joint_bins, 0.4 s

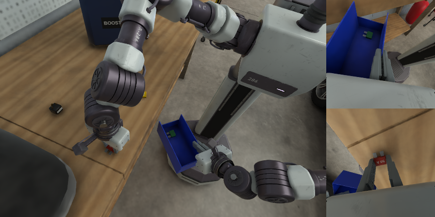R joints -53 140 27 83 -56 32 134, 544 -423 964, 0 0 -100, -13 -99 0, 28. L joints 89 4 -109 83 -31 43 -129, 384 -173 918, -57 -58 -58, -71 70 0, 2. Torso joints 702. Camera 711 -260 1512, -57 -11 -81, -37 92 14

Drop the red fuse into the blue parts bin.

169 115 126 191 119 115 112 0 128 128 128 128 128 128 128 0 128
